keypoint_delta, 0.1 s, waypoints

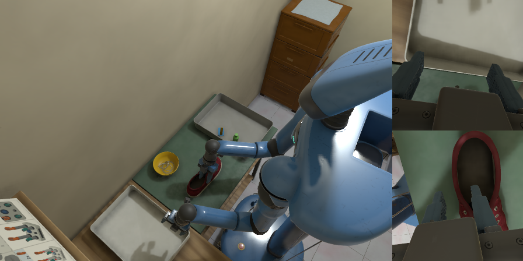R 28 1383 620, -16 94 -31, -78 8 62, 38. L -128 1336 356, -34 94 1, -83 -31 47, 93. Base. Camera 1497, -1 83 56, 100 1 0

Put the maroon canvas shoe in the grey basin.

R494536488 L500500499501500503500500501 B500500500
